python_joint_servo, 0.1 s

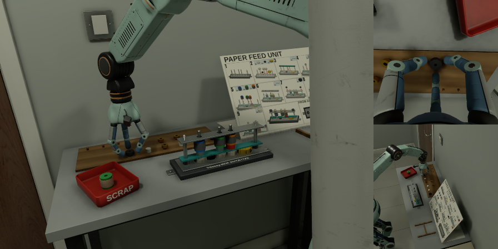R joints -27 55 65 -5 53 -29, 550 296 33, 0 0 -100, 52 85 0, 40, tips 0 -28 146, 24 14 146, -25 14 146. Torso joints 271. Base. Camera -199 371 357, 89 -31 -34, -36 -93 -7
arm.servo_j([-0.477, 0.952, 1.133, -0.083, 0.931, -0.499])
arm.gripper.move(0.040)
arm.move_thumb(0.000, -0.028, 0.146)
arm.move_index(0.024, 0.014, 0.146)
arm.move_middle(-0.025, 0.014, 0.146)
torso.move(0.271)
base.move(0.000, 0.000, 0.000)

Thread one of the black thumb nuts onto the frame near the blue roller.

arm.servo_j([-0.476, 0.961, 1.132, -0.084, 0.922, -0.498])
arm.gripper.move(0.034)
arm.move_thumb(0.000, -0.027, 0.146)
arm.move_index(0.023, 0.013, 0.146)
arm.move_middle(-0.024, 0.013, 0.146)
